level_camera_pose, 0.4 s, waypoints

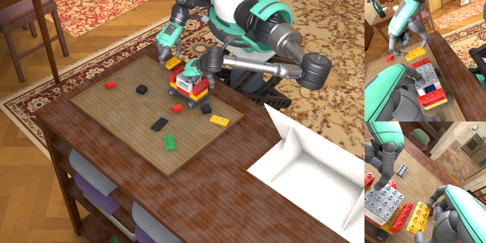R -51 1020 1351, -2 100 -2, -63 -3 -77, 35, tips 15 12 113, 15 81 113, 6 44 64, -10 43 57, -22 42 51. L 58 1025 1244, 20 95 22, 76 -1 -65, 47, tips 15 -4 124, 15 -89 125, 6 -43 75, -10 -40 66, -21 -39 60. Base. Camera 1969, -1 70 71, 100 1 0
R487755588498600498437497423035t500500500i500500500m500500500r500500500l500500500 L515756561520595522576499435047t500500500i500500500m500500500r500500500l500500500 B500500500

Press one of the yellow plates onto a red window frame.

R494756583498600498432497427020t500510499i501492498r500500499l500500499 L515758561522595521576497435047t500500501i499502500
